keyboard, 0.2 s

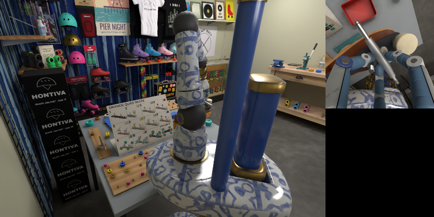R 244 386 989, 15 98 11, 88 -8 -46, 20, tips 0 -17 145, 17 10 146, -14 7 145. Base. Camera 1424, 0 40 92, 100 0 0

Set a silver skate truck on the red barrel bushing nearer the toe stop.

> f1 x15 thumb -1 -2 1 index 7 3 4 middle -2 -1 1
